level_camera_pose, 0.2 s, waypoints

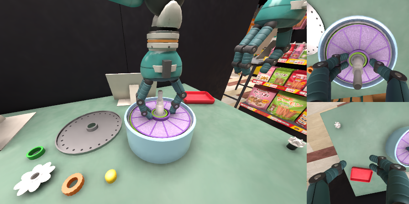R 267 57 278, 0 100 0, -98 0 -19, 55, tips 0 -36 146, 12 35 147, -12 35 147. L 18 159 229, 0 100 0, 98 0 19, 49, tips 0 37 146, 12 -30 147, -12 -30 147. Base. Head -11 30. Camera 251, 0 50 87, 100 0 0
R567514320500600500402500481055t500500500i500500500m500500500 L504540307500600500598500519049t500500500i500500500m500500500 B500500500 E500500

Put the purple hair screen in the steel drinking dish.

L505540307501600500598499519032t500487497i500509498m500508498 E501500
